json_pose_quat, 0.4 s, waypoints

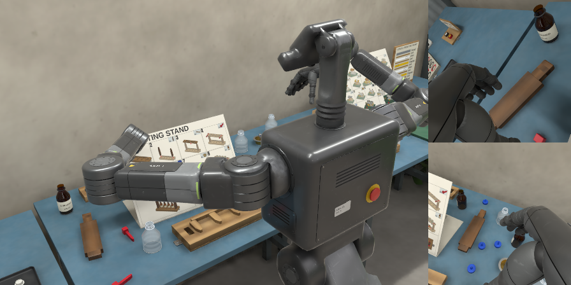R 441 -344 347, 0 43 -90, 100 0 0, 96, tips 15 -12 123, 21 106 124, 4 106 125, -13 107 122, -28 104 102. L 556 359 153, 0 0 -100, -45 -89 0, 76, tips 15 -1 124, 21 -92 125, 4 -92 125, -12 -93 122, -28 -94 107. Base. Camera -606 692 910, 75 -48 -45, -55 -83 -4
{"right": {"position": [0.441, -0.344, 0.347], "rotation": [0.154, -0.691, -0.689, -0.156], "gripper": 0.096, "thumb": [0.015, -0.012, 0.123], "index": [0.021, 0.106, 0.124], "middle": [0.004, 0.106, 0.125], "ring": [-0.013, 0.107, 0.122], "little": [-0.028, 0.104, 0.102]}, "left": {"position": [0.556, 0.359, 0.153], "rotation": [0.001, 0.973, -0.233, -0.002], "gripper": 0.076, "thumb": [0.015, -0.001, 0.124], "index": [0.021, -0.092, 0.125], "middle": [0.004, -0.092, 0.125], "ring": [-0.012, -0.093, 0.122], "little": [-0.028, -0.094, 0.107]}, "base": [0.000, 0.000, 0.000]}

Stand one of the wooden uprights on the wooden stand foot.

{"right": {"position": [0.442, -0.344, 0.347]}, "left": {"position": [0.568, 0.441, 0.071], "rotation": [-0.001, 0.994, -0.110, -0.001], "thumb": [0.015, -0.002, 0.124]}}
